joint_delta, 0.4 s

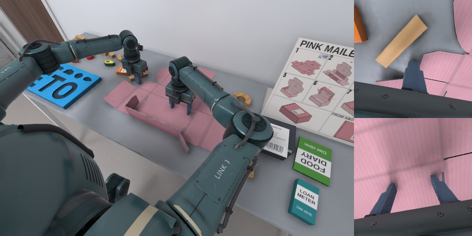R joints 82 18 -88 77 82 -87 60, 519 -56 775, 1 0 -100, -2 -100 0, 69. L joints 83 30 -88 64 85 -86 34, 583 211 777, 0 0 -100, -1 -100 0, 0. Torso joints 263. Base. Camera 114 -257 1303, 53 29 -80, 46 -89 -1

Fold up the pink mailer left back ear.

R487494488491493507495501 L493487500484497505498501 T499 B500500500
